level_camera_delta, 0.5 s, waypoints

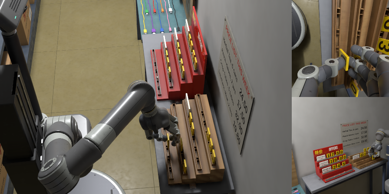R 44 1356 1035, 31 95 3, 95 -31 8, 2, tips 0 -2 170, 30 31 178, 0 23 181, -30 31 178. Camera 1448, -2 73 68, 100 2 0

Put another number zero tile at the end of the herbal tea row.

R514457686500500499499t500501500i500500500m500498499r500500500
